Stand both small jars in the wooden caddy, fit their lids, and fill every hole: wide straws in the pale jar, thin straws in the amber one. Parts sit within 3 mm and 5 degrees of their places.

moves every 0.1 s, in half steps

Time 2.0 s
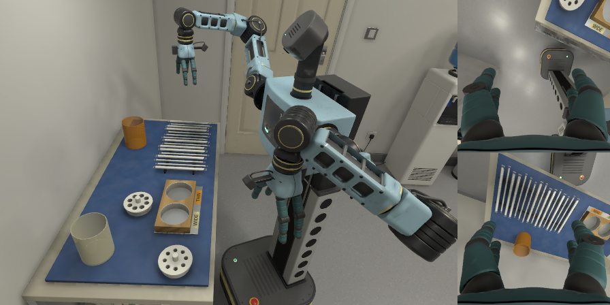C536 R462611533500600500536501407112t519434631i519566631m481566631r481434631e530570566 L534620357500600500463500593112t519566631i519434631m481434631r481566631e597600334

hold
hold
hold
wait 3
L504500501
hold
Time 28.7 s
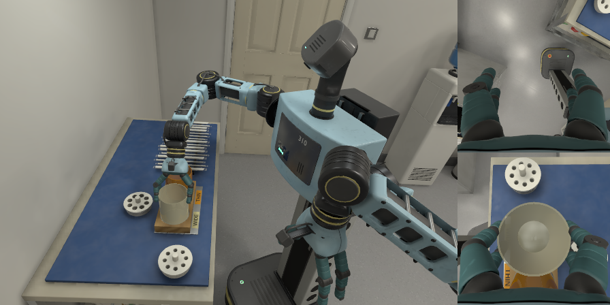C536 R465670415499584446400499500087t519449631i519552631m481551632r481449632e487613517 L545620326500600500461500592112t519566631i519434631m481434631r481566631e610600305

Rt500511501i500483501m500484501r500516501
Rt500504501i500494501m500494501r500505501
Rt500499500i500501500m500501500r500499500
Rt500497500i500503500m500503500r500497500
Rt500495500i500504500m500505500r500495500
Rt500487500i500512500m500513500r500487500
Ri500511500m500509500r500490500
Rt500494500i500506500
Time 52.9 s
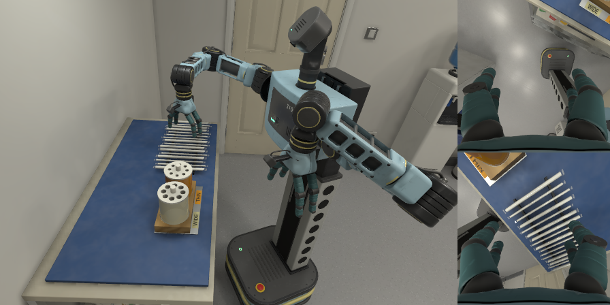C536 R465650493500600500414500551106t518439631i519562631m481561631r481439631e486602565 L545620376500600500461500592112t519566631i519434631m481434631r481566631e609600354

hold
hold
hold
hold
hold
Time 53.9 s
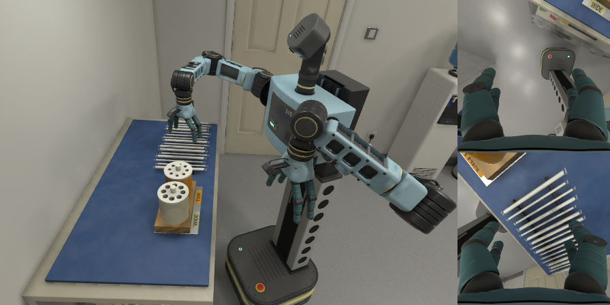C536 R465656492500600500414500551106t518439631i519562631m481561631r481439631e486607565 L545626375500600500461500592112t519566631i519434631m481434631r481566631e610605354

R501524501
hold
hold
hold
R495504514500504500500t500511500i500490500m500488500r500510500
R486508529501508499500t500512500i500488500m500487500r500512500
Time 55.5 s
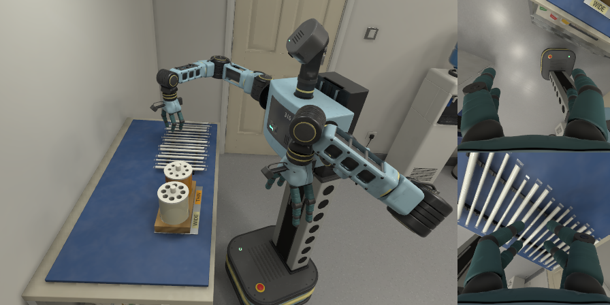C536 R447666524506600502440502580029t518480631i519525632m481523631r481475632e496615578 L545628376500600500461500592112t519566631i519434631m481434631r481566631e610608354

R455526593498536493500t500504500i500494500m500495500r500506500
R457528594498534493500t500502499i500497499r500503499
R462530594498532493500t500505498i500493497m500492498r500507497
R465532594497532494500t501500500i500498500m500498500r500502500
R467532595497532494500
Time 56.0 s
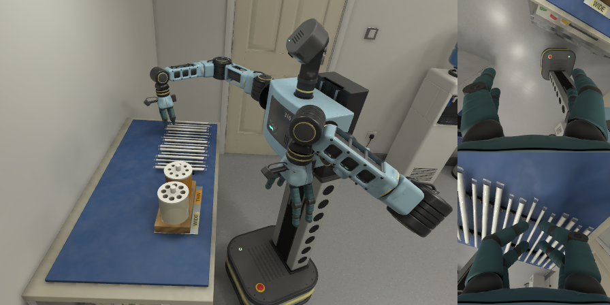C536 R438673545512599497463507593014t518485630i519515630m481515630r481485630e499617581 L545628376500600500461500592112t519566631i519434631m481434631r481566631e610608354

R468534597496532496500t500498501i500501501r500499501e503502503
R471534597494532494500e496502499
R474536594494534494500e491504495
R476534588493532496500e487508490
R478530581493528496500e484508485 L503500500
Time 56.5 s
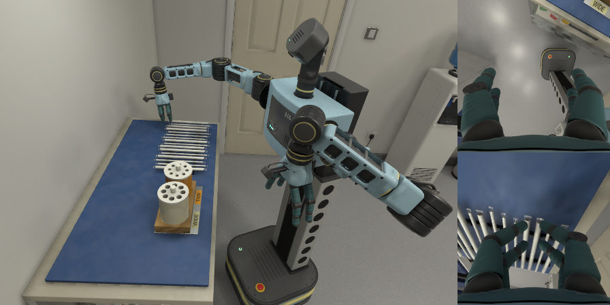C536 R432681565516598489488513598017t519484631i519517631m481516631r481483631e499618580 L545628376500600500461500592112t519566631i519434631m481434631r481566631e610608354

R483526570494522497500
R486522558497518497500
R490516545499514499500
R494512535499512499500
R496506521
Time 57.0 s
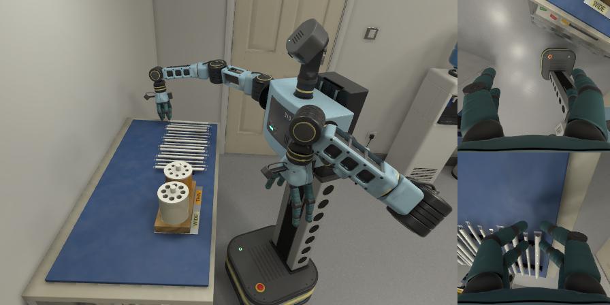C536 R429686578517597483502517599017t518484631i519517631m481516631r481483631e494620576 L545628376500600500461500592112t519566631i519434631m481434631r481566631e610608354

hold
hold
hold
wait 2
R503500497
hold
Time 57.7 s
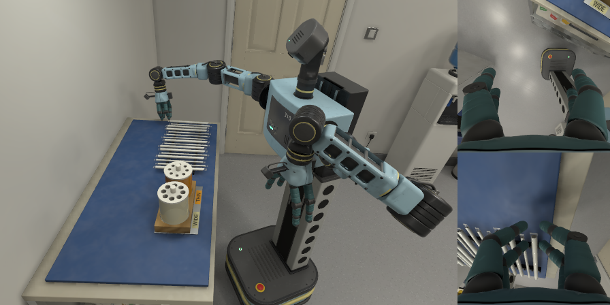C536 R428686579516597483503517599017t518484631i519517631m481516631r481483631e494621575 L545628376500600500461500592112t519566631i519434631m481434631r481566631e609608354

hold
hold
R504508499
R504518499500500503500
R504520499
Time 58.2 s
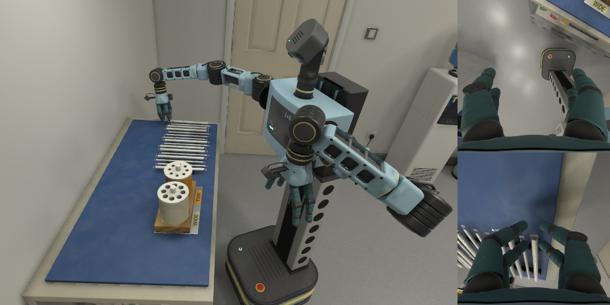C536 R429688579516597483503517599017t518484631i519517631m481516631r481483631e494621576 L545628376500600500461500592112t519566631i519434631m481434631r481566631e609608354

R504516499
R504510499
R504510499
R504508499
R506508497
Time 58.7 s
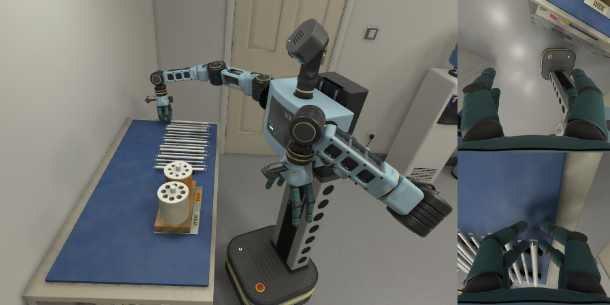C536 R429691579515597483503517599017t518484631i519517631m481516631r481483631e495622576 L545628376500600500461500592112t519566631i519434631m481434631r481566631e609608354

hold
hold
hold
Rt500505500i500495500m500495500r500505500
hold
Rt500505500i500495500m500495500r500505500
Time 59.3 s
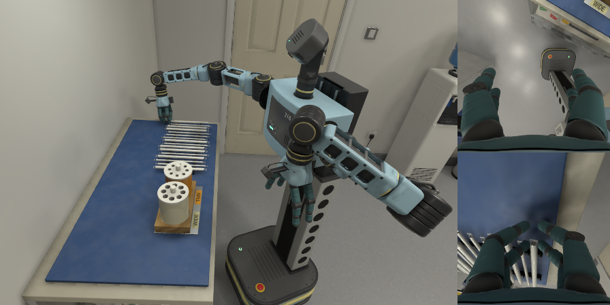C536 R429692578515597483503517599009t518488631i519513631m481513631r481486631e495622576 L545628376500600500461500592112t519566631i519434631m481434631r481566631e609608354

Rt500505500i500495500m500499500r500501500
Rt500505500i500495500
Rt500505500i500495500m500500499
Rt500505500i500495500
Rt500501499i500497498m500495498r500505498
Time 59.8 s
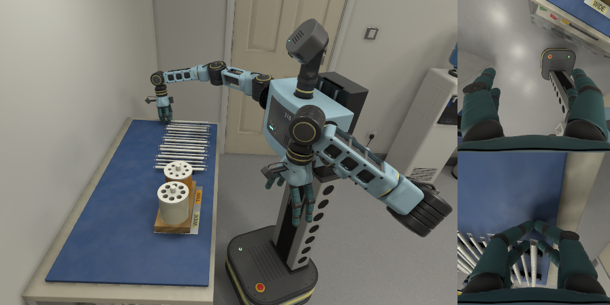C536 R429692578515597483503517599000t518494631i519508632m481514631r481486632e495622576 L545628376500600500461500592112t519566631i519434631m481434631r481566631e609608354

Ri500498498
Rt500502499i500496498m500493499r500507498
Rm500494499
hold
hold
hold
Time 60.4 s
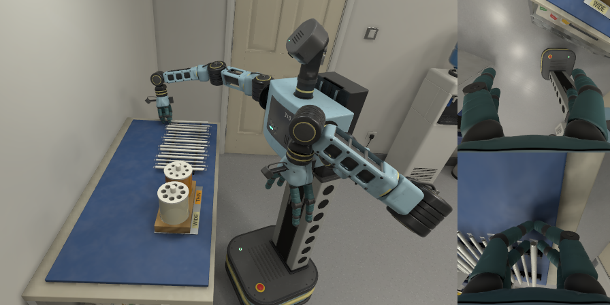C536 R429692578515597483503517599000t518494631i519507631m481513631r481487632e495622576 L545628376500600500461500592112t519566631i519434631m481434631r481566631e609608354

R500476500
R500450497
R502418474494498506500
R509396447490494513500
R515382423486492517500
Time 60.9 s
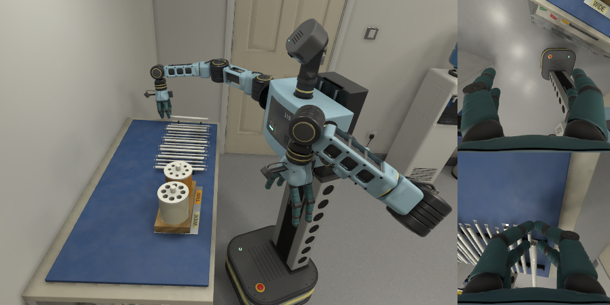C536 R429680575512597481501519598000t518494631i519507631m481513632r481487632e498619580 L545628376500600500461500592112t519566631i519434631m481434631r481566631e609608354

R519374413485492519500
R519372405483492520500
R521374401483492520500
R520382392483492520500
R525390385483492517500
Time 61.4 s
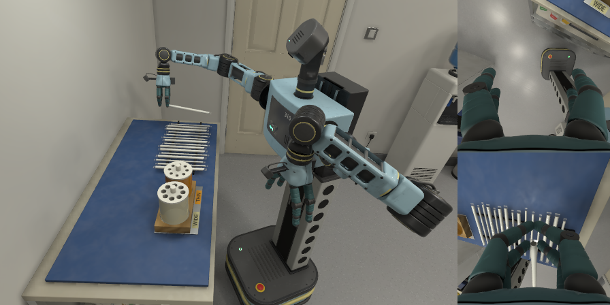C536 R432654554498596471492529595000t518494631i519507631m481513632r481487632e506616586 L545628376500600500461500592112t519566631i519434631m481434631r481566631e609608354

R524398376485492516500
R527406371485492516500
R527414368481486520500e486482486
R528422366475480526500e491482492
R528428364470474532500
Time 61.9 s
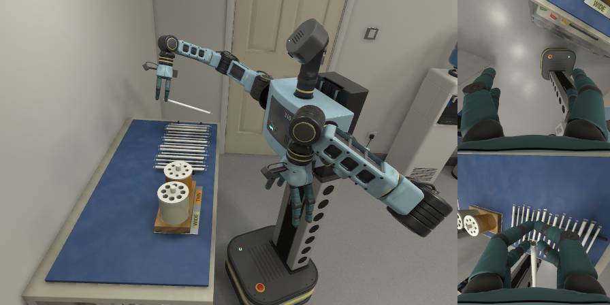C536 R436634527487590459479538590000t518494631i519507631m481513632r481487632e504613584 L545628376500600500461500592112t519566631i519434631m481434631r481566631e609608354

R530432362465468536500
R530434359464466537500
R530438357464466537500
R530442354467468537500
R530444351468470536500
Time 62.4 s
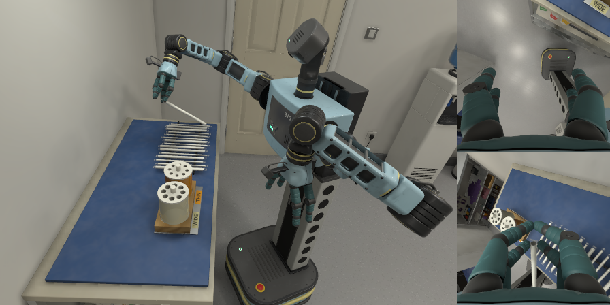C536 R441620496477573436448546572000t518494631i519507631m481513632r481487632e501611582 L545628376500600500461500592112t519566631i519434631m481434631r481566631e609608354

R530444351468470533500
R531446349468470533500
R530450351468470533500e454482447
R531452349467470535500
R532452351467470537500
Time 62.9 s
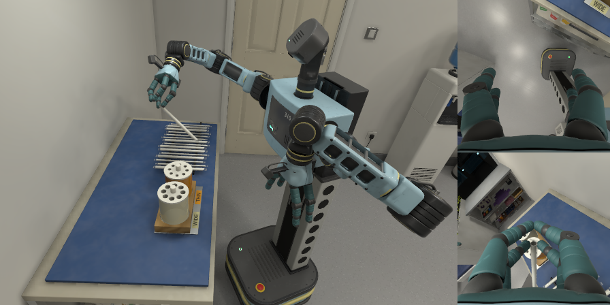C536 R447608463477552417423542548000t518494631i519507631m481513632r481487632e491607572 L545628376500600500461500592112t519566631i519434631m481434631r481566631e609608354

R532454351465468539500
R530456357464466540500
R528460364461464540500
R527464374461464540500
R527470379463466539500e461540405
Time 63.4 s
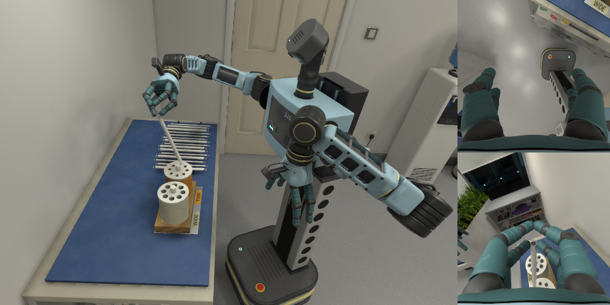C536 R453598432489524404405525517000t518494631i519507631m481513632r481487632e481610554 L545628375500600500461500592112t519566631i519434631m481434631r481566631e610608354

R530472376472476532500
R537478372485484524500
R550506396495490523500
R555536431500492523500
R546554472502494518500
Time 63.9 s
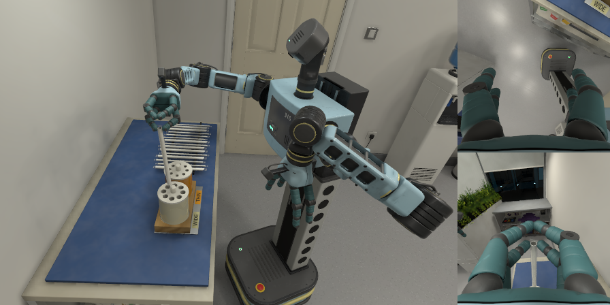C536 R461597408499513401400506501000t518494631i519507631m481513632r481487632e476611535 L545628375500600500461500592112t519566631i519434631m481434631r481566631e610608354

R531550497502496513500
R514534505
hold
hold
hold
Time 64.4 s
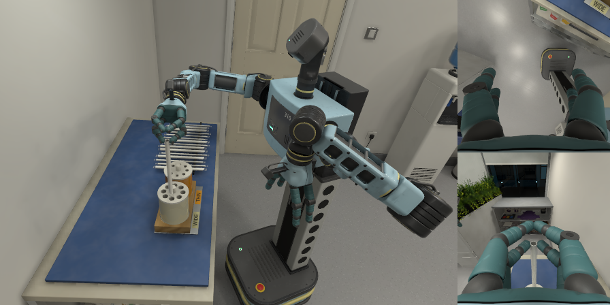C536 R465603407500514401400500500000t518494631i519507631m481513632r481487632e476613536 L545628375500600500461500592112t519566631i519434631m481434631r481566631e610608354

R503498503
hold
hold
R501500501
R503502500503500500500
R503506500e500494494
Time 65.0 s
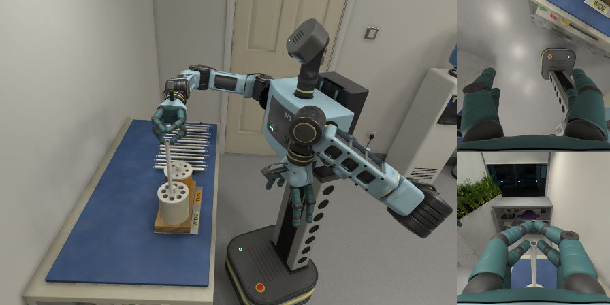C536 R465604407500515401400500500000t518494631i519507631m481513632r481487632e476613535 L545628375500600500461500592112t519566631i519434631m481434631r481566631e610608354

R501510501e500496497
R501518504
R501526504
R501540504
R501554504
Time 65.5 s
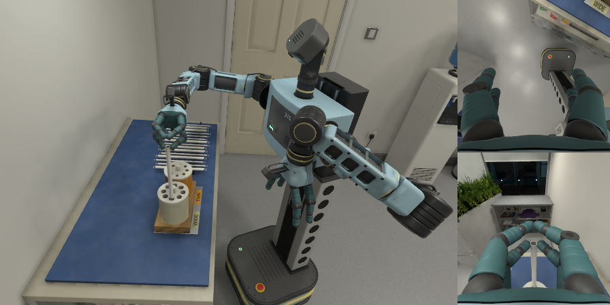C536 R465609407500515401400500500000t518494631i519507631m481513632r481487632e476614536 L545628375500600500461500592112t519566631i519434631m481434631r481566631e610608354

R501576504
R501594504
R501602504
R501596504e503548500
R503580503
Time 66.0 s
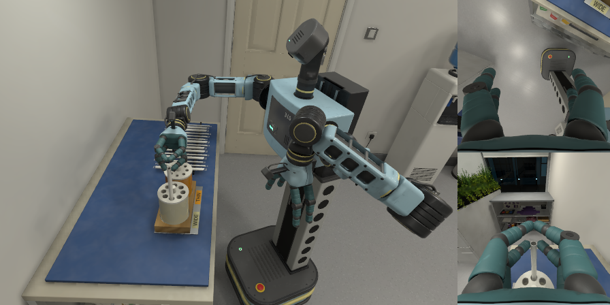C536 R465629407500515401400500500000t518494631i519507631m481513632r481487632e476623537 L545628375500600500461500592112t519566631i519434631m481434631r481566631e610608354

R503560503
R503536503
hold
hold
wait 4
R503498506
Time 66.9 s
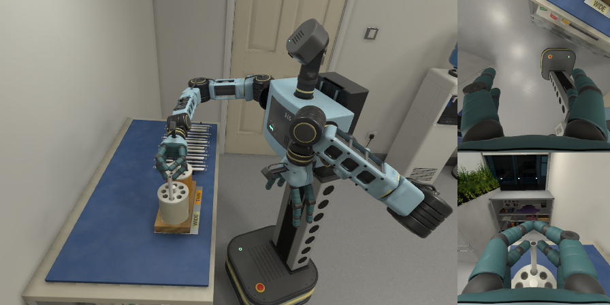C536 R465636407500516401400500500000t518494631i519507631m481513632r481487632e476628537 L545628375500600500461500592112t519566631i519434631m481434631r481566631e610608354

hold
hold
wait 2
Rt500501499i500498499m500495498r500505498
Rt500496500i500503500m500499499r500502499
Rt500492500i500508500m500503499r500498499
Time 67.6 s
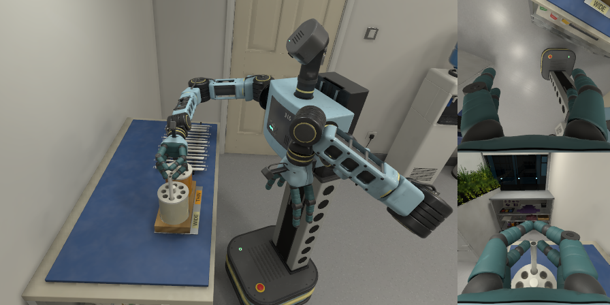C536 R465636408500516401400500500000t518492631i519508631m481513631r481487632e476628538 L545628375500600500461500592112t519566631i519434631m481434631r481566631e610608354

Rt500491500i500509500m500504499r500497499
Rm500503500r500497500
hold
Rr500499500
hold
R500496514
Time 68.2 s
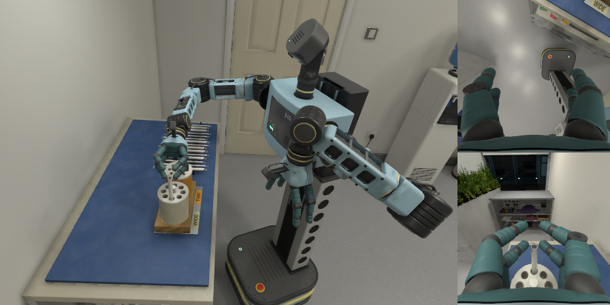C536 R465636408500516401400500500016t519484631i519516631m481516631r481484631e476628538 L545628375500600500461500592112t519566631i519434631m481434631r481566631e610608354

R498494531503502497500
R485496550511508491500
R469504559524514484500
R452512565533520477500
R443518568540526469500
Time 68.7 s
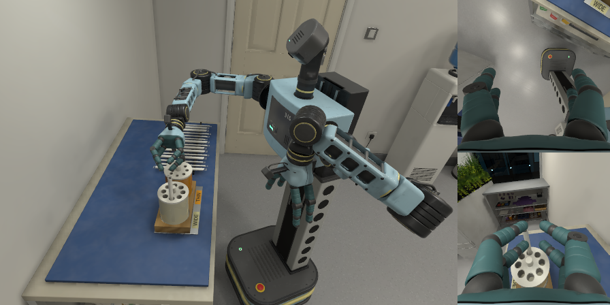C536 R459637419494529405401510509016t519484631i519516631m481517631r481484631e477621545 L545628375500600500461500592112t519566631i519434631m481434631r481566631e610608354

R439520572545528468500e506446523
R439520572546528467500e506450517
R446520570546530467500
R455518565543532464500
R463516559540536464500
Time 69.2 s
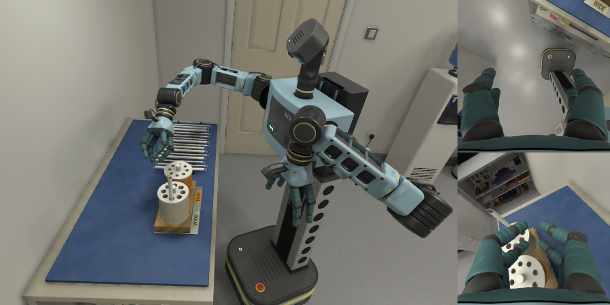C536 R447642434487560421411528536016t519484631i519516631m481517631r481484631e479611549 L545628375500600500461500592112t519566631i519434631m481434631r481566631e610608354

R469516556539536465500
R469518556539536465500
R470520557539536465500
R472530561537536464500
R470544568539536465500
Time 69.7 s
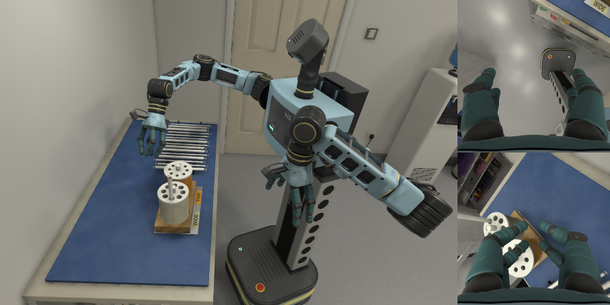C536 R440648447489583445434535567016t519484631i519517631m481517631r481484631e478606547 L545628375500600500461500592112t519566631i519434631m481434631r481566631e610608354

R470558574539538465500e497492480
R470568577539538465500
R473574577539540468500
R476578574539540471500
R476580571539542474500
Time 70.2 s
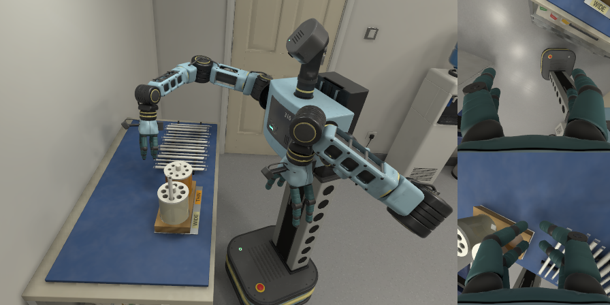C536 R434664463499596472466526590016t519484631i519517631m481517631r481484631e477606542 L545628375500600500461500592112t519566631i519434631m481434631r481566631e610608354

R476586571539542474500
R476586571538540475500
R480586570536536477500
R483576561529530481500e494526458
R487558546522522485500e496522460
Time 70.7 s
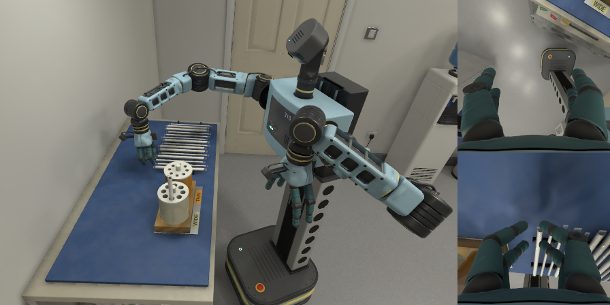C536 R429682478514599496495505600016t519484631i519517631m481517631r481484631e475612534 L545628375500600500461500592112t519566631i519434631m481434631r481566631e610608354

R492538531515514493500e498516473
R496518516508508497500
hold
hold
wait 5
R501500501
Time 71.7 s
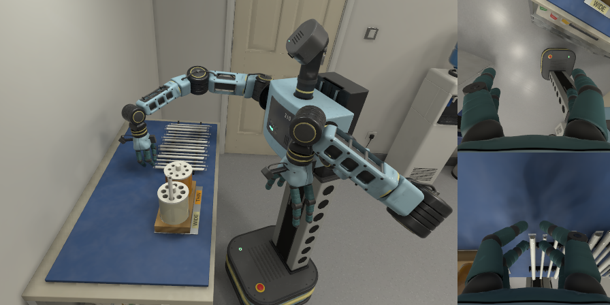C536 R428686481516599500500500600016t519484631i519517631m481517631r481484631e475614531 L545628375500600500461500592112t519566631i519434631m481434631r481566631e610608354

hold
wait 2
R507510498
R510520498
R511522500
R507518501
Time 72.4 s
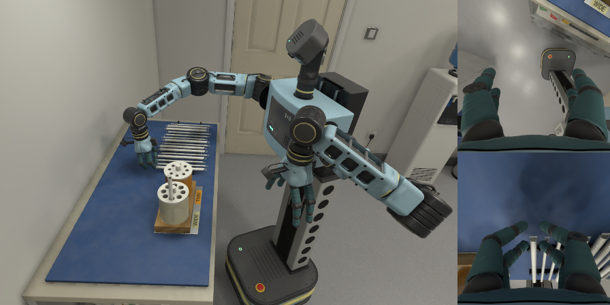C536 R430689480516599500500500600016t519484631i519517631m481517631r481484631e475616531 L545628375500600500461500592112t519566631i519434631m481434631r481566631e610608354

R504512501
R504512501
R504510501
R504510501
hold
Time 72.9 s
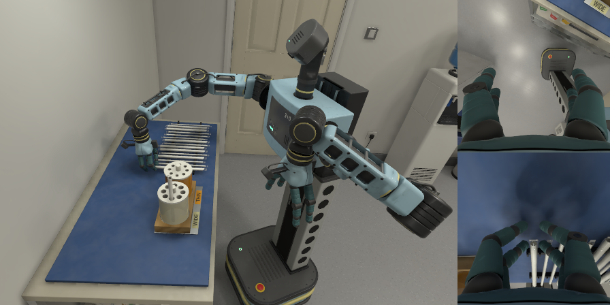C536 R430692480516599500500500600016t519484631i519517631m481517631r481484631e475617531 L545628375500600500461500592112t519566631i519434631m481434631r481566631e610608354

hold
hold
R501500501
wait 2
R503500503t500505500i500495500m500495500r500505500
hold
Rt500505500i500495500m500495500r500505500
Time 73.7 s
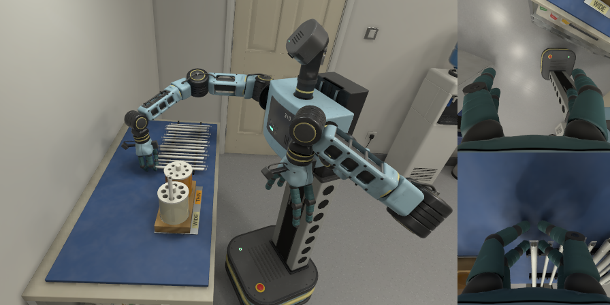C536 R430692480516599500500500600009t519488631i519513631m481514632r481486631e475617531 L545628375500600500461500592112t519566631i519434631m481434631r481566631e610608354

Rt500505500i500495500m500500499r500499500
Rt500505500i500495500m500500499r500500499
Rt500505500i500495500
Rt500504500i500495500
Rt500501499i500498499m500497499r500504499
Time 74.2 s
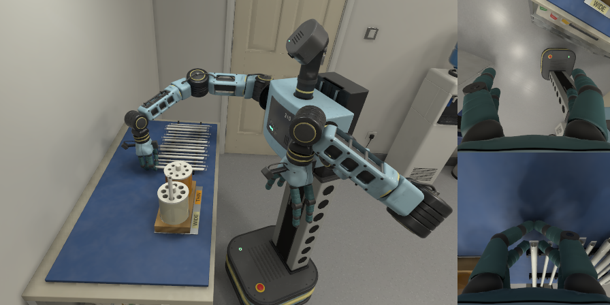C536 R430692480516599500500500600000t518494631i519508632m481515631r481486631e475617531 L545628375500600500461500592112t519566631i519434631m481434631r481566631e610608354

Rt500501499i500498498m500496499
Rt500502499i500497498m500495499r500505499
hold
hold
R500474500
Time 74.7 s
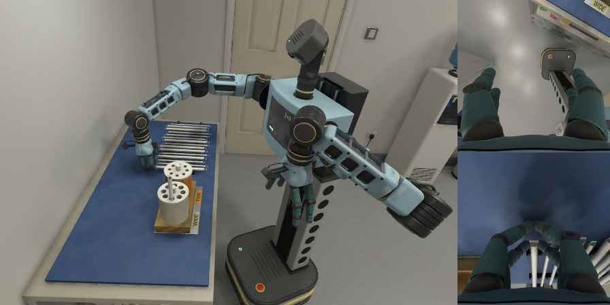C536 R430692480516599500500500600000t518494631i519507631m481514631r481487631e475617531 L545628375500600500461500592112t519566631i519434631m481434631r481566631e610608354

R500448494497498503500
R508416474487488510500
R518396456476478519500e508450541
R528378436465470525500e509444545
R531370427461464529500e512450545
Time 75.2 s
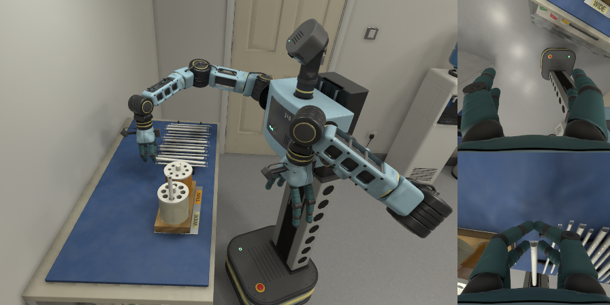C536 R432672472505599488487513598000t518494631i519507631m481514631r481487631e476609537 L545628375500600500461500592112t519566631i519434631m481434631r481566631e610608354

R534366422458462529500e513456538
R535368420458462529500
R542370419458462529500
R547372420458464529500
R552378423458464532500
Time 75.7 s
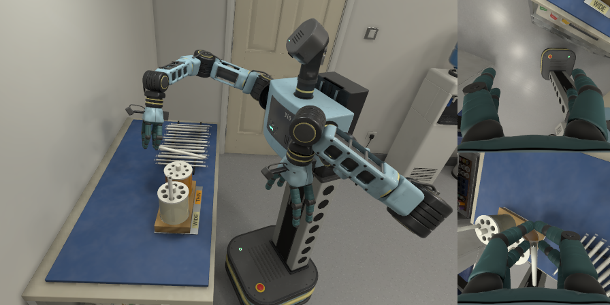C536 R440644453490590458455534583000t518494631i519507631m481514631r481487631e479601544 L545628375500600500461500592112t519566631i519434631m481434631r481566631e610608354

R557384427460462533500e510480515
R561390431461462535500e509482514
R564394434461462535500e507486510
R569398434460462536500e504490507
R571402435460462536500e503494503
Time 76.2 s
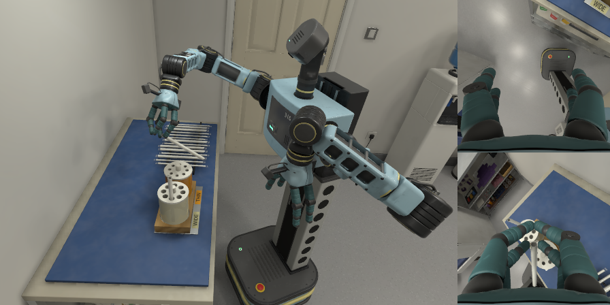C536 R453620437484570431425537555000t518494631i519507631m481514631r481487631e481597547 L545628375500600500461500592112t519566631i519434631m481434631r481566631e610608354

R569408436460462536500e500498497
R567416439461462535500e497504492
R560428444461460535500e493514490
R553438445460462536500e490520487
R547450440458466538500e487524479
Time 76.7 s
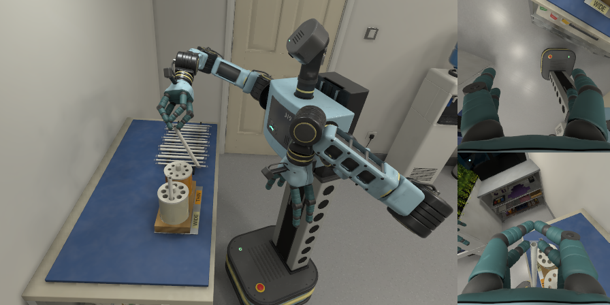C536 R466602423491544411405524522000t518494631i519507631m481514631r481487631e480597545 L545628375500600500461500592112t519566631i519434631m481434631r481566631e610608354

R541462434458470538500e485526466
R527488437460474536500e484538468
R510512449462478533500
R499528466472484526500
R497532483482490516500
